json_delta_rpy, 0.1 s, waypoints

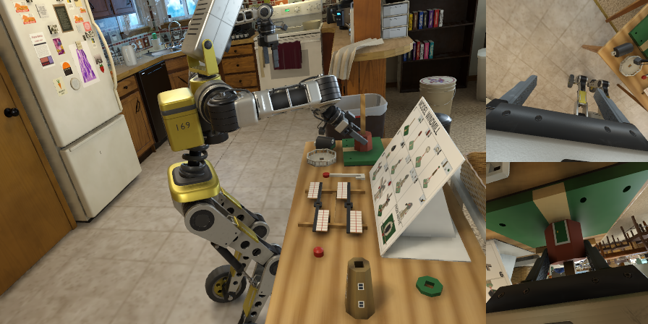R 582 -54 66, 64 -35 -68, 47 88 -1, 61. L 384 339 338, 0 0 -100, 0 -100 0, 110. Base. Camera -102 -1128 624, 17 88 -43, 95 -26 -16

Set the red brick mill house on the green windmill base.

{"right": {"position": {"x": 0.0, "y": 0.0, "z": -4.0}, "rotation": {"roll": 0.5, "pitch": -0.2, "yaw": 0.0}, "grip": 0.45}, "left": {"position": {"x": 0.4, "y": -0.7, "z": 0.9}}, "base": {"forward": -0.4, "left": 0.0, "turn_left": 0.0}}
